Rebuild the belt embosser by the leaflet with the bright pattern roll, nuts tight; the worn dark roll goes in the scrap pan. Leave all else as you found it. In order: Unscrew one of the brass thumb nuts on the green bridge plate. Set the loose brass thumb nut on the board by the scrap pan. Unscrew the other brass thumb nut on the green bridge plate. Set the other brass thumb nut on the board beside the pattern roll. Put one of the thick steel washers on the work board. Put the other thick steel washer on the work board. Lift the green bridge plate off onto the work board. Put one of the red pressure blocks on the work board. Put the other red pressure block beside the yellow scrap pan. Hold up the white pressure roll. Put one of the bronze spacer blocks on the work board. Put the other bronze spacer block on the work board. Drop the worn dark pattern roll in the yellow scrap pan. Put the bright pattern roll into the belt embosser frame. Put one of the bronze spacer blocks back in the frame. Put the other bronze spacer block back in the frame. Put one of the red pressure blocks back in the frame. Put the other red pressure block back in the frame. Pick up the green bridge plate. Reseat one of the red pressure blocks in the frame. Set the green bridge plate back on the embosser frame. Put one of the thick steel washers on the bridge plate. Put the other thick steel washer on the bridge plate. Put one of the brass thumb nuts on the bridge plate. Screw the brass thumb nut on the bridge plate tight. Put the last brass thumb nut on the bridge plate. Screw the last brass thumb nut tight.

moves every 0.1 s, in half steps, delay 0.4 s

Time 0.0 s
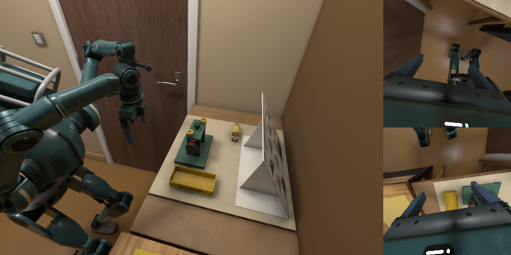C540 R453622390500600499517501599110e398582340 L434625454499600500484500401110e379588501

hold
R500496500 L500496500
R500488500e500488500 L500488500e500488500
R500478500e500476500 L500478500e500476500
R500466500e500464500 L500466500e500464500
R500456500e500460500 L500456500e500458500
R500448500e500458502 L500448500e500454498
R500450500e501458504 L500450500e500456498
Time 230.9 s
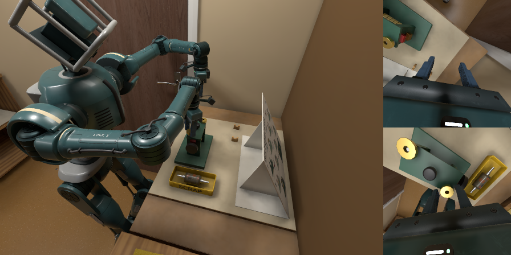C540 R501640413500600500567500426041e478591340 L511630474500600500490500599060e460587528

R500500500500378500500
R500502502500378500500
R500502500500378500500
R500500500500378500500
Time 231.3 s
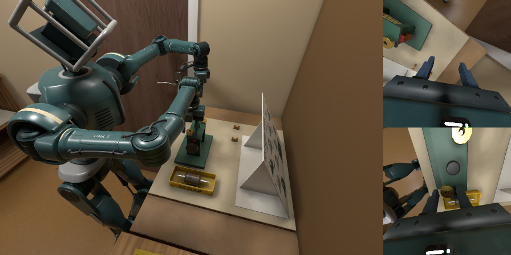C540 R501640412500600500600500506041e478592340 L511630474500600500490500599060e460587528

R500500500500376500500
R500500500500378500500
R500502500500378500500
R500502500500378498500
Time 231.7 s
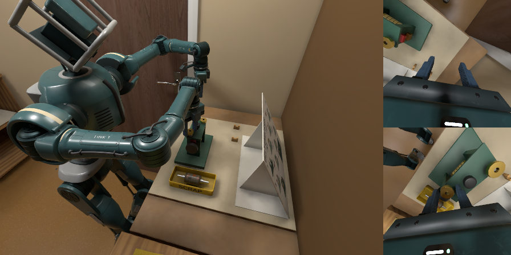C540 R501641413500600500558500581041e478593340 L511630474500600500490500599060e460587528

R500500500500394500484
R500500500500478500500
R500500500500568500500
R500500500500612500500
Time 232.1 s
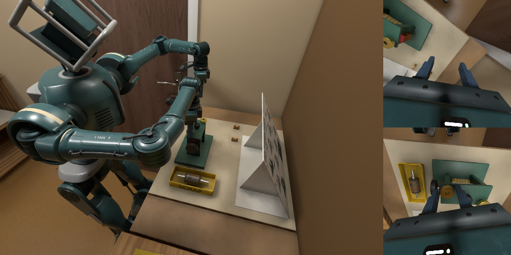C540 R501641413500600500473500596041e478594340 L511630474500600500490500599060e460587528

R500500500500622500500
R500500500500624500500
R500500500500624500493
R500500500500622500504
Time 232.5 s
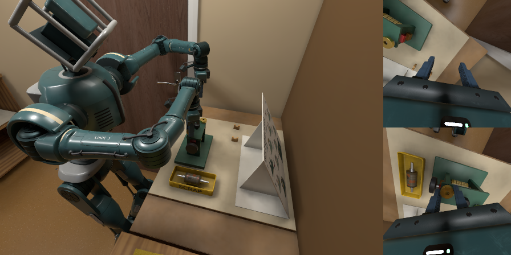C540 R501641413500600500497500600031e478593340 L511630474500600500490500599060e460587528

R500500500500622500500
R500500500500624500500
R500500500502622500500
R500500500502622500500
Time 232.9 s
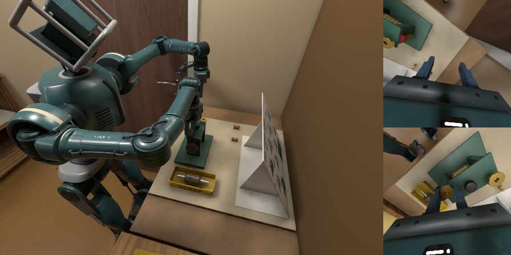C540 R501641413500600500576500565030e478593340 L511630474500600500490500599060e460587528

R500500500500622502500
R500500500500622502500
R498500500500624500500
R498500500500624500500
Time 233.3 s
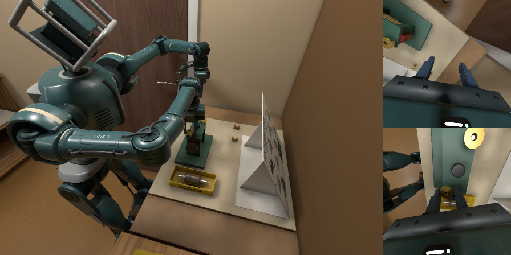C540 R501641413500600500598500481030e478592340 L511630474500600500490500599060e460587528

R498500500500622502500
R498500500500622502500
R498500500500622500500
R498500500500622500500
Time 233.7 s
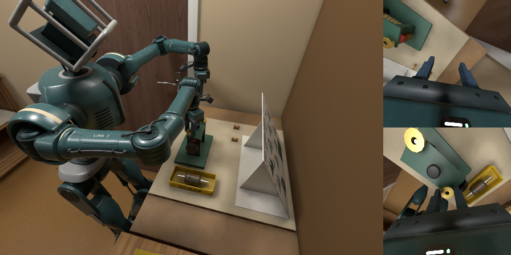C540 R501641413500600500546500411030e478591340 L511630474500600500490500599060e460587528

R498500500502624502500
R498500500502624500500
R498500500500624500500
R498500500500622502500
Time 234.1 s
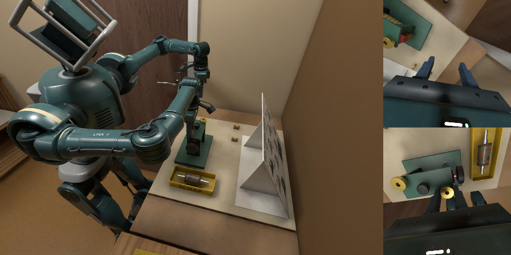C540 R501641412500600500460500408030e478589340 L511630474500600500490500599060e460587528

R500500500500616502500
R500500500500572500500
R500500500500528500500
hold
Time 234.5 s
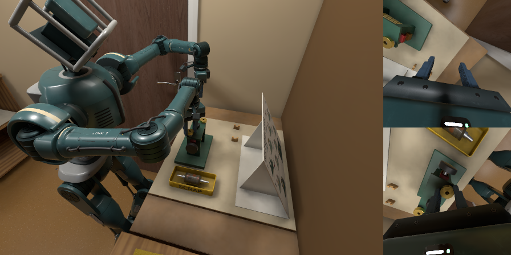C540 R501641412500600500403500474030e478588340 L511630474500600500490500599060e460587528

hold
R500500500500450500511
R500500500500400500500
R500500500500378500500
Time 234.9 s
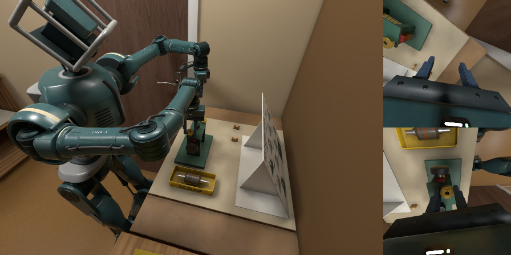C540 R501641412500600500400500507030e478587340 L511630474500600500490500599060e460587528

R500500500500378500500
R500500500500378500500
R500500500500378500500
R500500500500376498500
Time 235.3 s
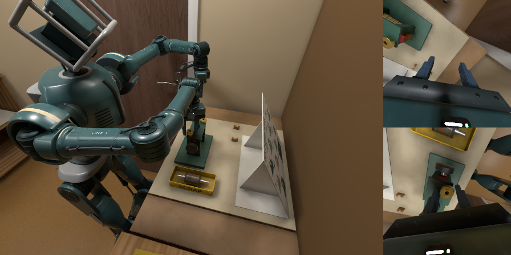C540 R501641412500600500412500452041e478588340 L511630474500600500490500599060e460587528

R500500500500376498500
R500500500500376500500
R500500502500378500500
R500500502500378500500
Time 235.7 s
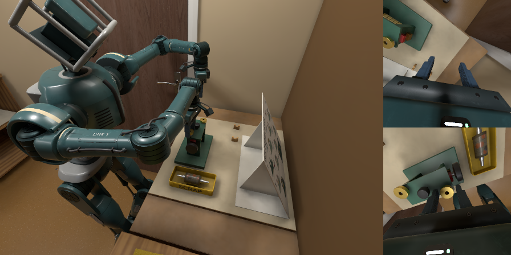C540 R501641412500600500483500402041e478590340 L511630474500600500490500599060e460587528

R500500500500378500500
R500500498500378500500
R500500498500376500500
R500500500500378500500
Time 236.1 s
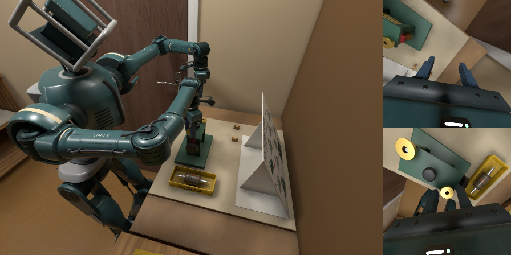C540 R501641413500600500567500425041e478591340 L511630474500600500490500599060e460587528

R500500502502378500500
R500500502502376500500
R500500500500378500500
R500500500500378498500
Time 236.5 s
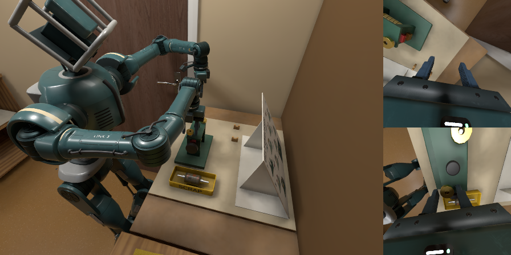C540 R501641412500600500600500505041e478592340 L511630474500600500490500599060e460587528

R500500500500376498500
R500500498500378500500
R500500498500376500500
R500500500500376500500
